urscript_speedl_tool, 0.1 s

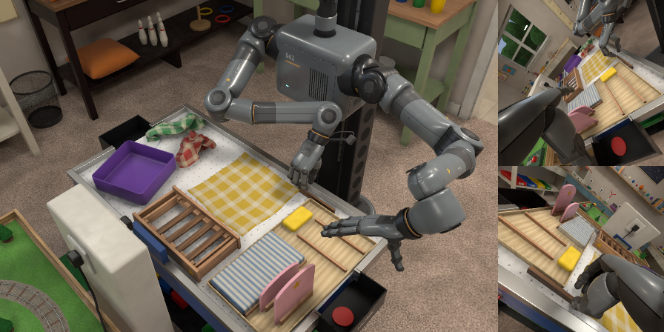R 138 1014 980, 1 100 0, -72 1 -70, 14, tips 17 31 124, 25 62 125, 6 62 125, -14 62 121. L 237 872 618, -14 98 -15, 82 3 -58, 96, tips 16 26 116, 33 -140 100, 6 -153 101, -22 -147 95. Base. Camera 1070, -3 69 72, 100 4 0

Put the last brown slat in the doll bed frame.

speedl(in_tool([0.002, -0.001, 0.012, 0.00, 0.00, 0.00]), a=5) # right
rq_move(219) # right
set_thumb([0.000, 0.000, 0.000]) # right
set_index([0.000, 0.000, 0.000]) # right
set_middle([0.000, 0.000, 0.000]) # right
set_ring([0.000, 0.000, 0.000]) # right
speedl(in_tool([0.000, 0.000, 0.000, 0.00, 0.00, 0.00]), a=5) # left
rq_move(0) # left
set_thumb([0.000, 0.000, 0.000]) # left
set_index([0.000, 0.000, 0.000]) # left
set_middle([0.000, 0.000, 0.000]) # left
set_ring([0.000, 0.000, 0.000]) # left
set_base([0.000, 0.000, 0.00])
